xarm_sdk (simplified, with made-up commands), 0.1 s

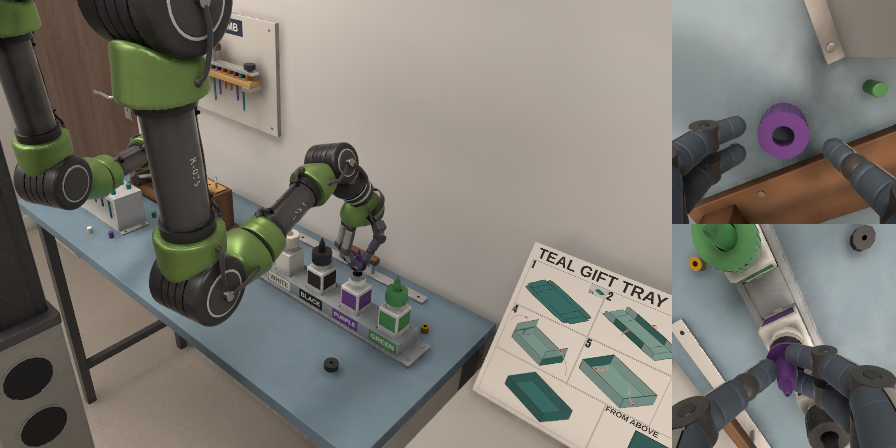R 496 -183 162, 0 0 -100, -94 34 0, 6, tips 0 -13 145, 12 10 146, -12 11 146. L 442 432 49, 0 -1 -100, 50 87 -1, 57, tips 0 38 145, 12 -36 147, -12 -36 147. Base. Camera -260 -781 804, 65 57 -50, 67 -74 3
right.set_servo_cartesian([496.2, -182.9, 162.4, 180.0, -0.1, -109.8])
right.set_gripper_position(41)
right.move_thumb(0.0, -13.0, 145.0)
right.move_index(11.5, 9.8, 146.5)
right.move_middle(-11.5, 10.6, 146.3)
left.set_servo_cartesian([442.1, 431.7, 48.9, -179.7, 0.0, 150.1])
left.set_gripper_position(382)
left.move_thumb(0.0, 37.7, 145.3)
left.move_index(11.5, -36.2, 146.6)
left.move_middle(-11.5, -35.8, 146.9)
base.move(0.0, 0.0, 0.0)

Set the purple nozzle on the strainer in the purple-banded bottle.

right.set_servo_cartesian([495.1, -182.4, 155.8, 179.4, -0.3, -109.8])
right.set_gripper_position(0)
right.move_thumb(0.0, -7.6, 143.1)
right.move_index(11.5, 5.5, 144.7)
right.move_middle(-11.5, 6.5, 144.6)
left.set_servo_cartesian([442.0, 431.7, 49.0, -179.6, 0.0, 150.1])
left.set_gripper_position(383)
left.move_thumb(0.0, 37.5, 145.4)
left.move_index(11.5, -36.0, 146.6)
left.move_middle(-11.5, -36.2, 147.0)
base.move(0.0, 0.1, 0.0)
